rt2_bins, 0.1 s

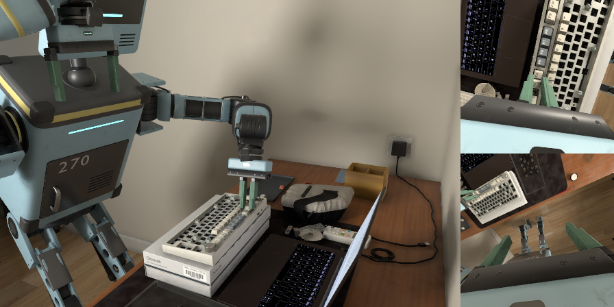R 400 -149 1216, 1 0 -100, 0 -100 0, 110. L 543 184 875, 11 -29 -95, -98 -19 -6, 16. Base. Camera 1073 -561 1319, -59 75 -31, 79 61 -2

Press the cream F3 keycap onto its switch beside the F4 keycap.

0 128 128 128 128 128 128 0 128 128 127 128 128 128 223 128 128 128
